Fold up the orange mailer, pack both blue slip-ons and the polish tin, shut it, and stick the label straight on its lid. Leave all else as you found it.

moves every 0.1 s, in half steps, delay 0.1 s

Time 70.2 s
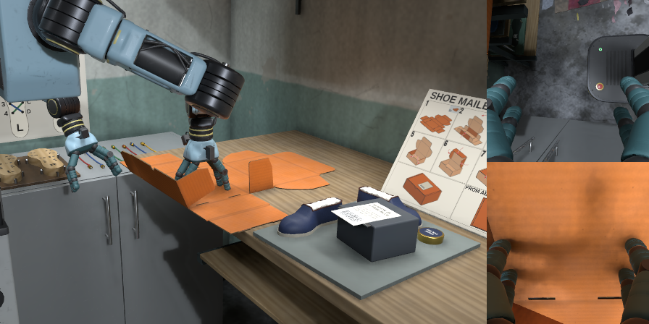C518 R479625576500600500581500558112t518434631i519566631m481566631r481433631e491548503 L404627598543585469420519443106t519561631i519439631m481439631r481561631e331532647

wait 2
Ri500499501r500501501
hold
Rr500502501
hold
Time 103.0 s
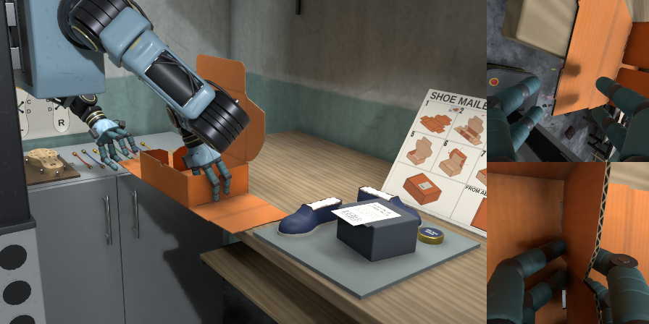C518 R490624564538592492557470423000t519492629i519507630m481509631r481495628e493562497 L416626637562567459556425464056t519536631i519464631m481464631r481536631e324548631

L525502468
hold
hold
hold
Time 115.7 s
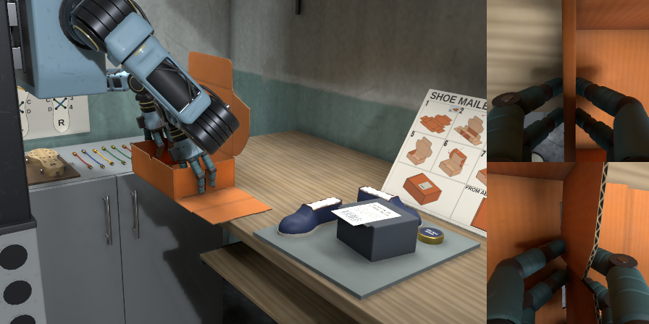C518 R480623576538592492554471421000t519491629i519506630m481509631r481494629e488567510 L446616627519597514556501417003t519510628i519491628m481492628r481511628e363565645

R503494499507500504500t500496500i500504500m500504500r500496500e510492489 L501518496512500508500t500494498i500510495m500509496r500497499
R501482496514500509500t500488501i500514500m500513500r500488501e516490472 L501524496514498509500m500508496r500498499
R499468496522500516500t500476501i500526500m500524499r500474501e521486456 L501528496513498511500t500495499i500509496m500507497r500498500
R496444492527500520500t500479501i500524500m500523499r500475501 L501534496511498510500r500495499
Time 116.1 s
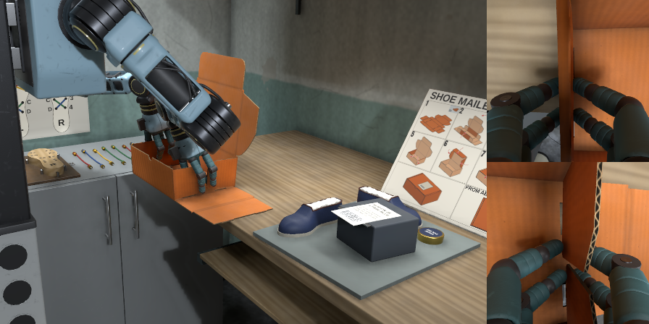C518 R480622576536593495555474420010t519486629i519511631m481514631r481489630e489566508 L446617627516597520556508417004t519510629i519490628m481491628r481512628e366567644

R494424492528500522500t500486501i500517500m500515499 L501532496511498510500t500496498i500508497m500507497r500496498
R491406489525500519500m500507500 L499530496512500508500t500496498i500507497m500506497r500496498
R491398484521496518500 L499528496512500508500m500506498r500497499
R502418469521476524500e527460418 L499530496512500508500t499498500r500498500
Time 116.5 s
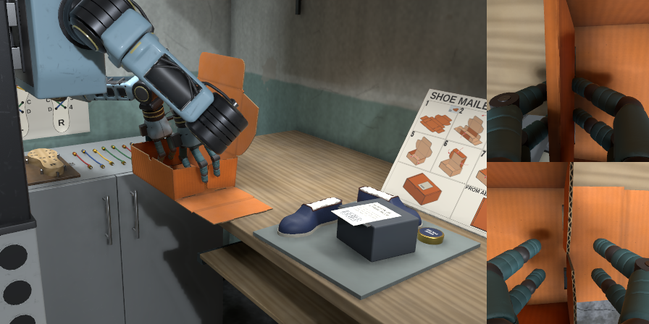C518 R480614576527596507556490418052t519465631i519534631m481534631r481467631e492564499 L446621627512596526556515418005t519510628i519489629m481491628r481512628e370569642

R513446449525456534500e526440374 L499526497512498508500i500509497
R524474428528452541500 L499520497r500498500
R530490411533462545500 L499516497
R533500403535482548500 Lt500498499i500508497m500506497
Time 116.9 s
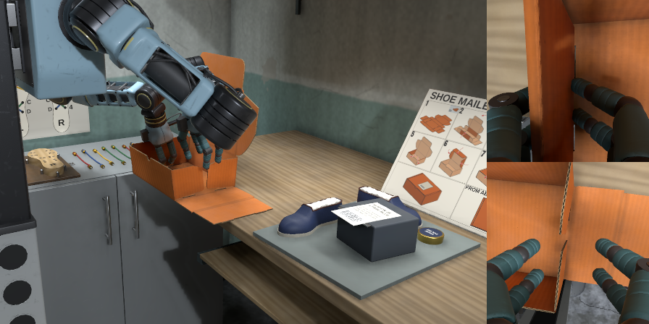C518 R480602569507597524569512429056t519464631i519536631m481536631r481465631e496556483 L446624627508594532556523420006t518510629i519488629m481490629r481511627e372571640

R534506398537498548500
R534510398535514548500 Lr500500501
R536512398533526545500
R535516402531534540500 Lm500507498
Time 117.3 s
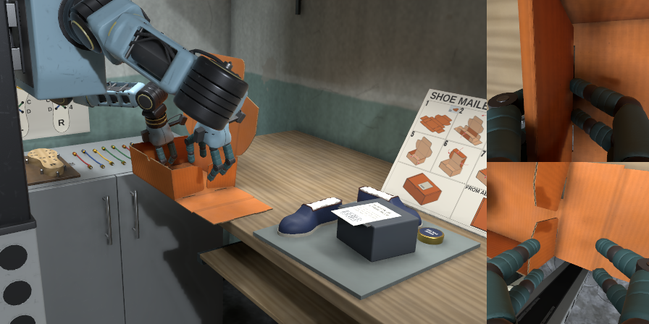C518 R484602554481589542566543439056t519464631i519536631m481536631r481464631e491539457 L447624627507594533556523420006t518509628i519487629m481489629r481510626e373571640

R533518408526540534500
R531522415522544529500
R526524422519546525500
R521530431517546525500
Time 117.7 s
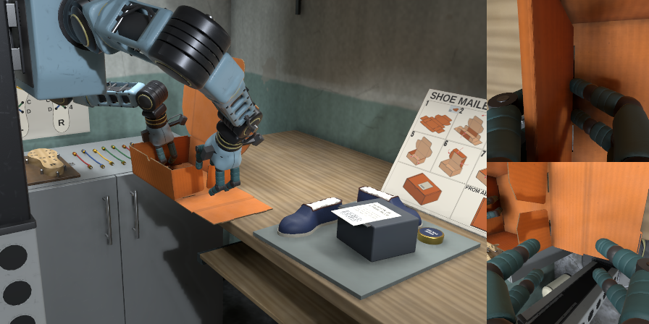C518 R489605540473576559543565437056t519464631i519536631m481536631r481464631e485521446 L447624627507594533556523420006t518509628i519487629m481489629r481510626e373571640

R518538441514544520500
R514560458508532513500
R508580477
R499590496
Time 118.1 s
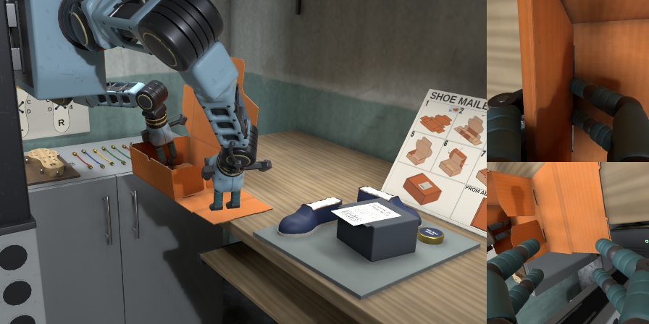C518 R492610530480567571520574436056t519464631i519536631m481536631r481464631e483517444 L447624627507594533556523420006t518509628i519487629m481489629r481510626e373571640

R492586506
R483566520
R480544527
R481524525
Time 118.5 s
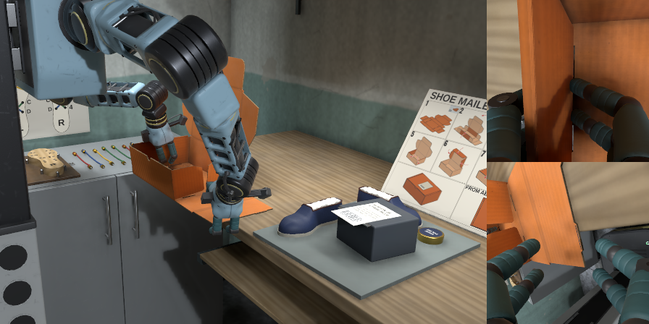C518 R492624530481567572517575436056t519464631i519536631m481536631r481464631e484527446 L447624627507594533556524420006t518509628i519487629m481489629r481510626e373571640

hold
hold
hold
hold
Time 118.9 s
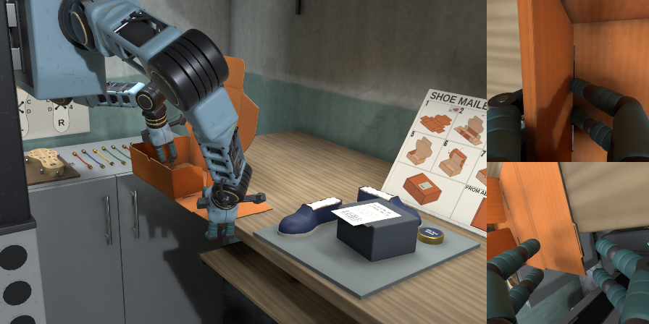C518 R490627533481567572517574435056t519464631i519536631m481536631r481464631e484531447 L447624627507594533556524420006t518509628i519487629m481489629r481510626e373571640

hold
hold
hold
R497498501
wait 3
R488498517
R477498530
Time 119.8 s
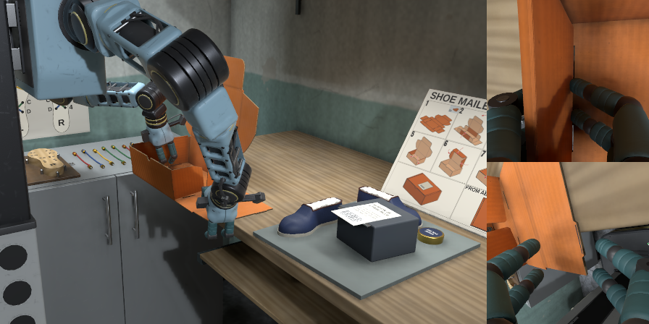C518 R489627533481567572517574435056t519464631i519536631m481536631r481464631e484531447 L447624627507594533556524420006t518509628i519487629m481489629r481510626e373571640

R472498539
R476494534502500501500
R485474520506498502500
R495454509509494503500
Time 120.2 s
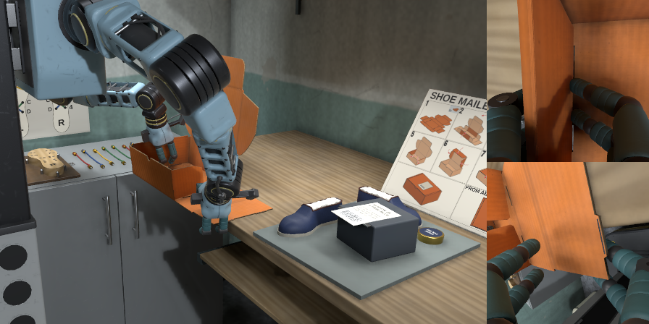C518 R486626538481567572517574435056t519464631i519536631m481536631r481464631e485533448 L447624627507594533556524420006t518509628i519487629m481489629r481510626e373571640

R506442506511490504500
R519442513514490503500
R536450525514492503500
R547458535513494504500
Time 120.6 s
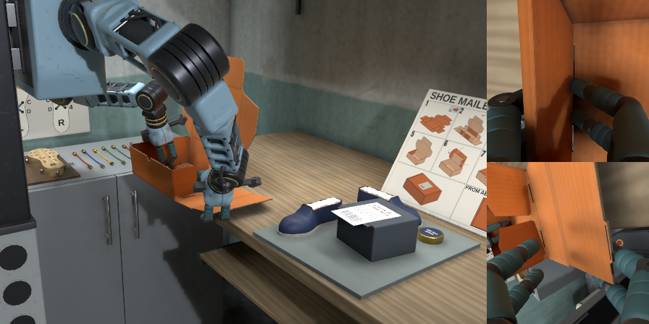C518 R487618539477562575518578441056t519464631i519536631m481536631r481464631e485529447 L447624627507594533556524420006t518509628i519487629m481489629r481510626e373571640

R554458541513494504500
R549454542515492505500 Lt500499500
R534442537521490507500
R514430532528488511500m500498500
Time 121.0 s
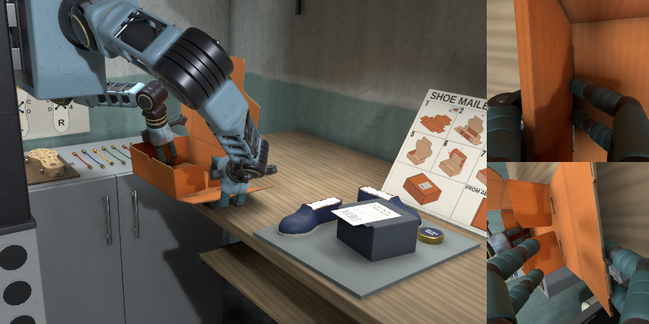C518 R495611545472555578518583448056t519464631i519536631m481538631r481464631e486531449 L447624627507594533556524420006t518508628i519486630m481489629r481510626e373571640

R495420532535486514500
R482418534541486516500
R474420540544484519500m500496499
R468428546545484522500
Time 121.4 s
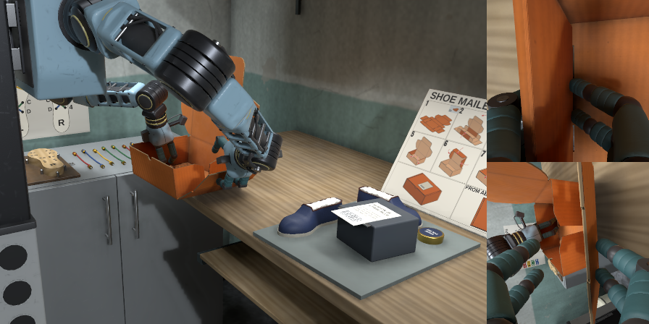C518 R494598550463538585515592465056t519464631i519536631m481538631r481464631e487532449 L447624627507594533556523420006t518508628i519486630m481489629r481510626e373571640

R464438551547482524500m500495499
R461450554549484525500m500496500e482592528
R457464557548484527500m500496500e473610537
R459476558545486528500e464620549
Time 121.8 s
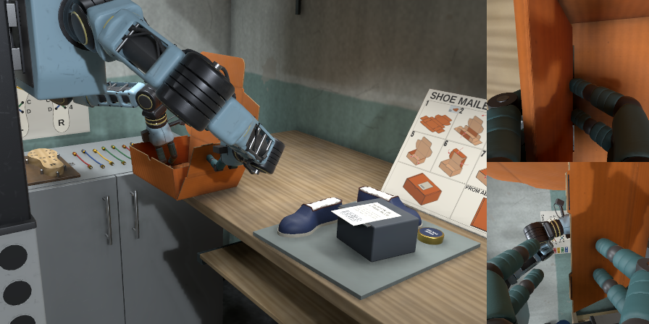C518 R489589557452514587507599487056t519464631i519536631m481536631r481464631e486540452 L447624627507594533556523420006t518508628i519486630m481489629r481510626e373571640

R462488557542486527500e461618559
R468500551537488523500e459608564
R481522538526492517500e463588561
R498544525e466570556
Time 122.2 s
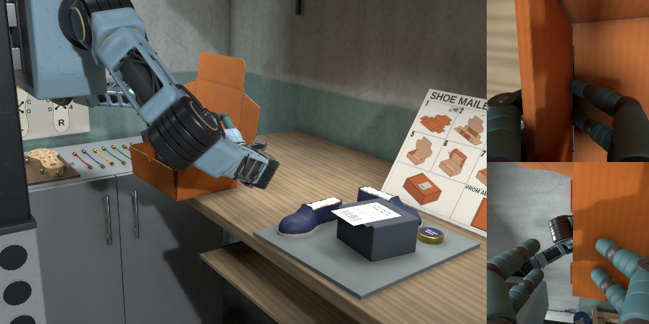C518 R483586567445484582491599513056t519464631i519536631m481534631r481464631e481558461 L447624627507594533556524420006t518508628i519486629m481489629r481510626e373571640

R511558518501498503500m500501500e473554550
R514564515493500496500m500502500e479542544
R511564516483500488500m500503500e488526530
R507558517476502483500e497510514
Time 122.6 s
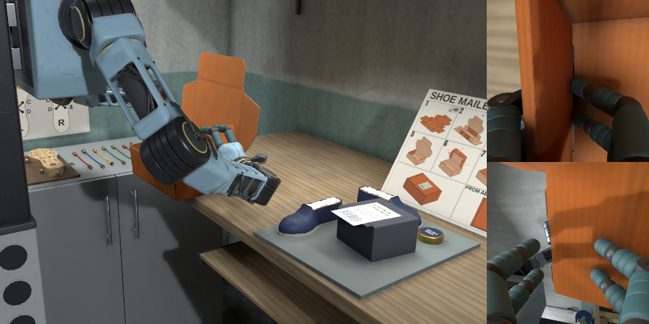C518 R484593569444480581489598516055t519464631i519535631m481534631r481464631e476568469 L447624627507594533556524420006t518508628i519486629m481489629r481510626e373571640

R502542511478502484500m500503501
hold
hold
Rm500502500
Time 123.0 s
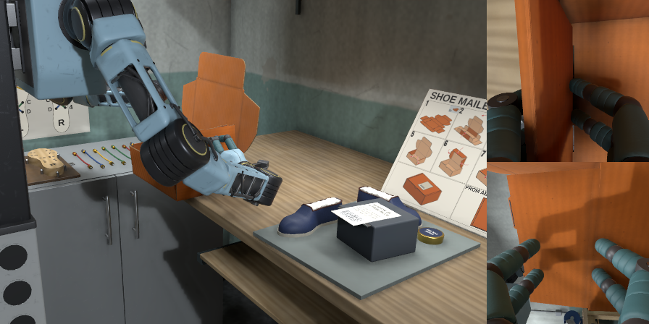C518 R485601571444494582496600505055t519464631i519536631m481535631r481464631e476570471 L447624627507594533556524420006t518508628i519486629m481489629r481510626e373571640

Rm500502500
hold
Rm500503500
R497500503
hold
R496500505
hold
R497500503
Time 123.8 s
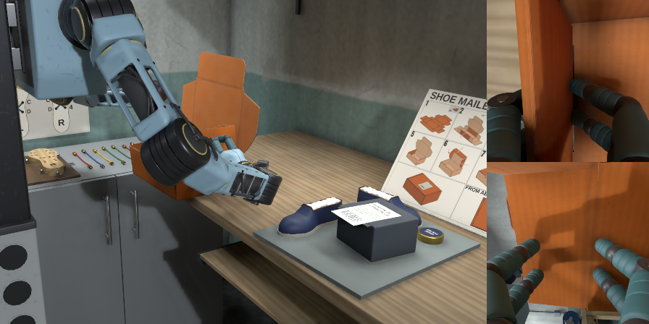C518 R485601571444495582497600505055t519464631i519536631m481536631r481464631e476569471 L447624627507594533556524420006t518508628i519486629m481489629r481510626e373571640

hold
hold
R500510506491498490500
R501516511479496480500m500501500
R499512516470496469500
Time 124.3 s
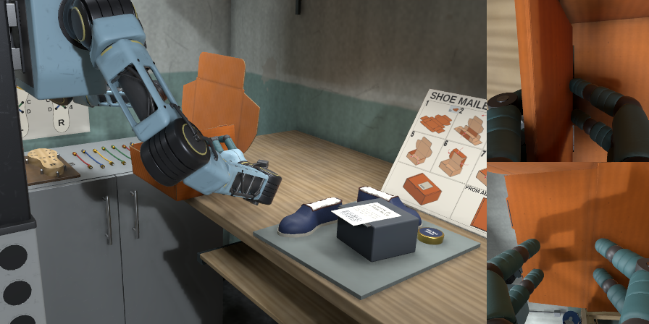C518 R485601571443496582498600504055t519464631i519536631m481537631r481464631e476569471 L447624627507594533556524420006t518508628i519486629m481489629r481510626e373571640

R494502517464498463500m500501501
R490496518460502457500m500500501
R486492516459504452500m500499500
R484492516459504452500
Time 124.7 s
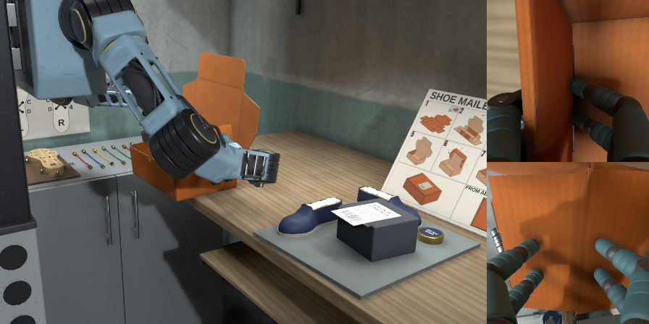C518 R485604573443517580513599489056t519464631i519536631m481538631r481464631e481564468 L447624627507594533556524420006t518508628i519486629m481489629r481510626e373571640

R484494518461506453500
R486498516462506458500r500500501
R486500516465508459500
R486504516465508461500
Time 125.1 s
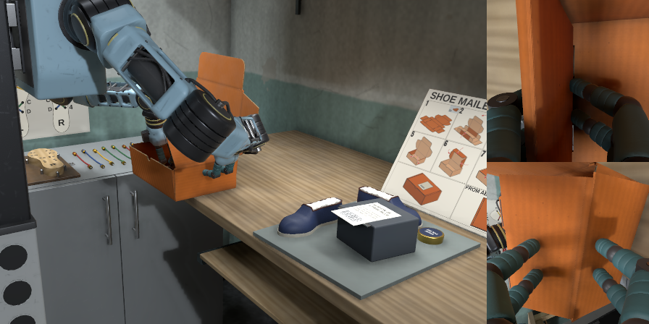C518 R482604576455551573538585464056t519464631i519536631m481536631r481464631e487555465 L447624627507594533556524420006t518508628i519487629m481489629r481510626e373571640

R486506516467508461500
R489508515464510463500
R491510514464510463500
R494514513465510465500
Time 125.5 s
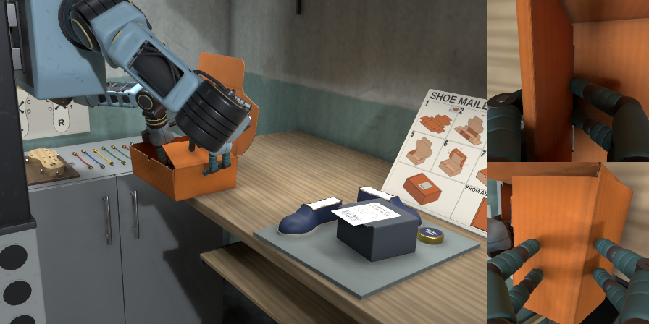C518 R481605578468569565551570450056t519464631i519536631m481536631r481464631e492553468 L447624627507594533556524420006t518508628i519487629m481489629r481510626e373571640

R494516511468510468500
R496518507473510474500
R496518505477508480500
R499514504484506486500r500501500
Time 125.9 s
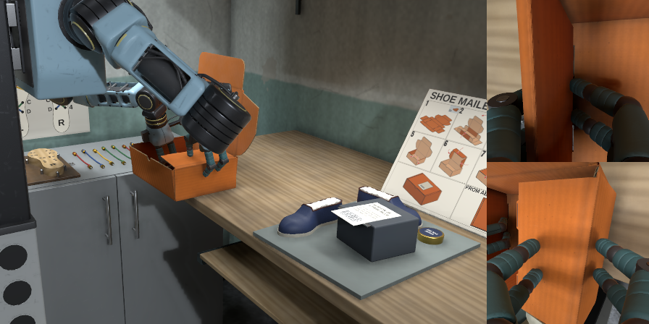C518 R480607579486585551560548436056t519464631i519536631m481536631r481463631e493556475 L447624627507594533556524420006t518508628i519487629m481489629r481510626e373571640

hold
Rr500502500
hold
hold
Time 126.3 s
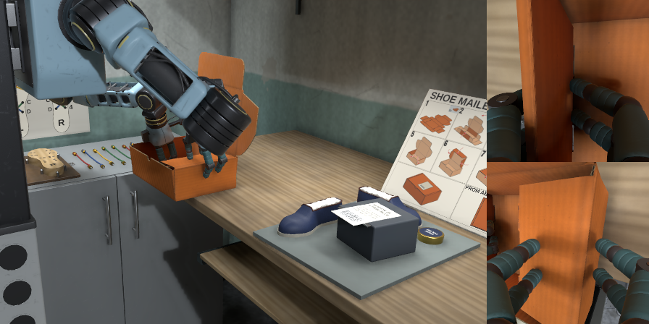C518 R480608579492589546560541432056t519464631i519536631m481536631r481463631e493558479 L447624627507594533556524420006t518509628i519487629m481489629r481510626e373571640

R499516502490502492500t500505500i500495500m500495500r500506500
R497526503484504486500r500505500
R497530503479506482500t500505500i500495500m500495500r500501500
R499530502477508480500t500505500i500495500m500495500
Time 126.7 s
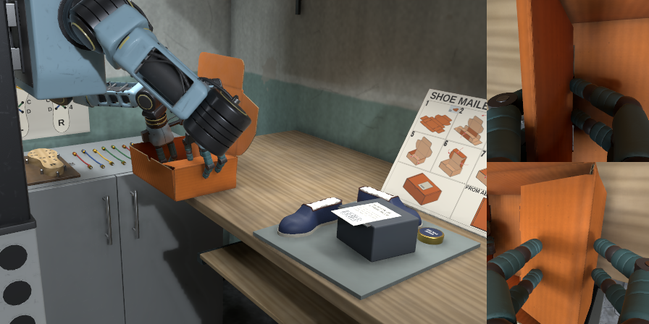C518 R480609579495590543561537430049t519467631i519533631m481534631r481464631e493558480 L447624627507594533556524420006t518509628i519487629m481489629r481510626e373571640

R500528500479506482500t500505500i500495500m500495500r500499501
R501526498479506482500t500505500i500495500m500495500
R501520498482506485500t500501500i500499500m500498500r500503501e501508534
R501516498485504487500t500505498i500493498m500492498r500511499
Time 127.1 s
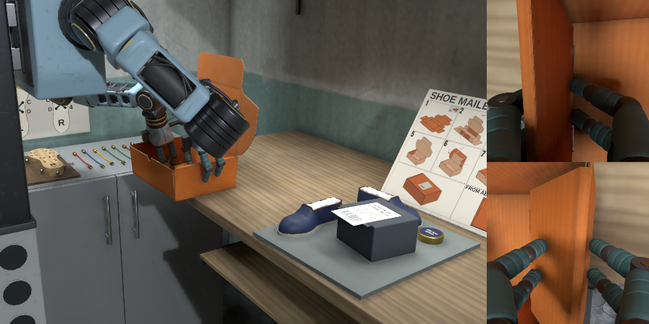C518 R480613579504594534561525425041t519472631i519529631m481529631r481463631e493561486 L447624627507594533556523420006t518509628i519487629m481489629r481510626e373571640

R501512498487504489500t500506499i500491498m500491498r500511499
R501512496486504491500t500506499e490516522
R501510498486504491500i500493499m500493499e487520521
R501508498488504492500t500505499i500493499m500493499r500506499e483522520
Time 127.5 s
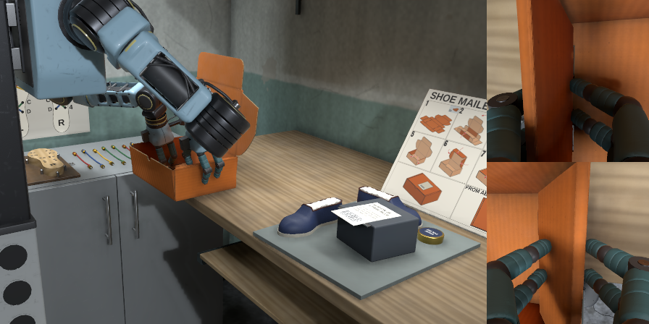C518 R481615578512596526561513422031t519477630i519524630m481524630r481469631e493562491 L447624627507594533556523420006t518509628i519487629m481489629r481510626e373571640

R499506497488504492500t500505499i500493499r500506499e484520518
R501504498490504492500t500505499i500492498m500493498r500507499
R501504498489502494500t500509498i500489497m500489497r500511498e482518515
R501502498489502494500t500510498i500487497m500488497r500511498
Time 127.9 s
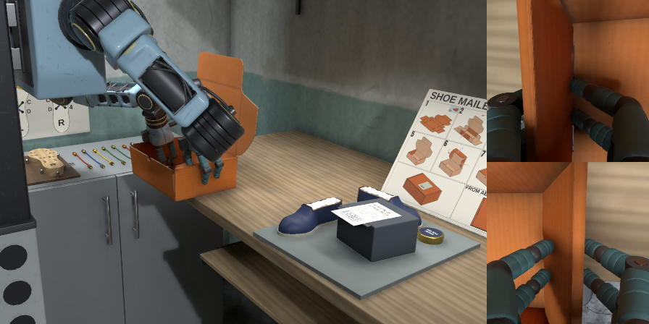C518 R481616578517597519559506420025t519479630i519520630m481520630r481473630e490565493 L447624627507594533556523420006t518509628i519487629m481489629r481510626e373571640

R499500496t500510497i500487496m500487496r500511497
R499500497i500487496m500488496
R499500496t500507497i500488495m500488495r500506498
R499498496t500507497i500488495m500488495r500505498
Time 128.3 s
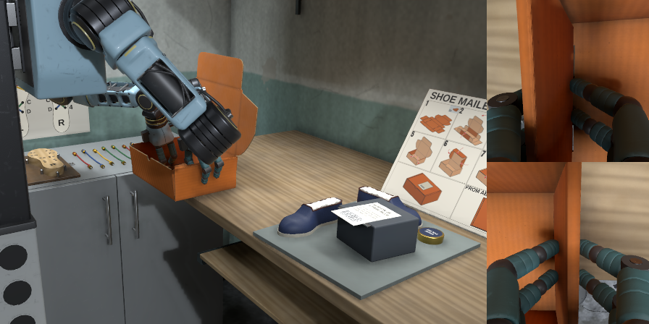C518 R482616577519597515559500419013t519485629i519515629m481514629r481483628e489567495 L447624627507594533556524420006t518509628i519487629m481489629r481510626e373571640

R501498496500500500500t500508497i500488495r500506498
R501498496i500487495m500488495r500508498
Rt500509496m500488495r500509497
R501498496t500510496i500487494m500487495r500510497
